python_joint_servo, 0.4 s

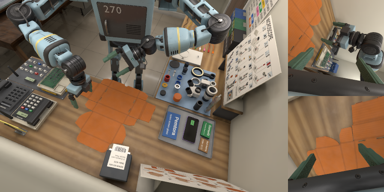R joints 90 29 -97 87 74 -78 -11, 518 -152 928, 13 -5 -99, -94 31 -14, 110. L joints 95 41 -110 127 4 -26 -18, 403 -10 1046, 43 -81 -40, 7 -41 91, 110. Torso joints 509. Base. Camera 907 141 1612, -53 2 -85, -7 100 7
right.servo_j([1.575, 0.502, -1.685, 1.520, 1.296, -1.353, -0.185])
right.gripper.move(0.110)
left.servo_j([1.665, 0.722, -1.921, 2.221, 0.065, -0.458, -0.322])
left.gripper.move(0.110)
torso.move(0.509)
base.move(0.000, 0.000, 0.000)

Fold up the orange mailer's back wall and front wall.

right.servo_j([1.578, 0.503, -1.684, 1.523, 1.296, -1.355, -0.183])
left.servo_j([1.658, 0.761, -2.022, 2.302, 0.224, -0.759, -0.115])
